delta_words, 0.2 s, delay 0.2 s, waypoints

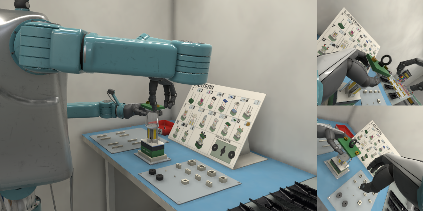R 11 221 1023, 0 100 0, 69 0 73, 48, tips 15 15 124, 24 78 125, 6 78 125. L -26 278 1159, 51 2 -86, -86 1 -51, 47, tips 15 -15 124, 24 -78 125, 6 -78 125. Base. Camera 455, 0 21 98, 100 -1 0

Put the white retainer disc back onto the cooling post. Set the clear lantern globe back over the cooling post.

R up 1 cw 1 open 1t500500500i500500500m500500500 L down 18 tipnear 1 close 14t502483497i500508499m500507498 B499500500
